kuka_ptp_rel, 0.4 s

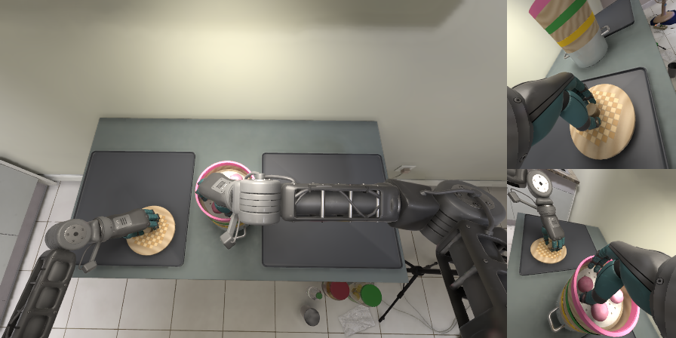R joints 56 26 -84 121 38 -66 46, 353 92 221, -8 7 -99, 64 77 0, 55, tips 15 11 125, 24 81 126, 7 82 125, -10 40 62. L joints -31 34 11 110 69 -64 -68, 314 335 40, 0 0 -100, -50 87 0, 28, tips 15 -25 124, 21 -68 125, 4 -68 125, -12 -64 122. Torso joints 479. Base. Head 0 69. Camera 216 0 817, 36 0 -93, 0 -100 0

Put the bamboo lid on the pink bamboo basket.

R: PTP_REL {A1 4.44, A2 8.22, A3 5.20, A4 5.94, A5 9.34, A6 -1.48, A7 -4.02}
R: SET_thumb({thumb_x -0.1, thumb_y 1.2, thumb_z 0.0})
R: SET_ring({ring_x 0.0, ring_y -0.9, ring_z 0.8})
L: PTP_REL {A1 -0.15, A2 0.02, A3 0.10, A4 0.19, A5 0.01, A6 -0.05, A7 0.09}
L: GRIP(16.2)
L: SET_thumb({thumb_x 0.1, thumb_y -4.2, thumb_z 0.1})
L: SET_index({index_x 0.0, index_y 4.7, index_z 0.0})
L: SET_middle({middle_x 0.0, middle_y 4.8, middle_z 0.0})
L: SET_ring({ring_x 0.0, ring_y 7.2, ring_z 0.1})
SET_torso({t1 -0.9})
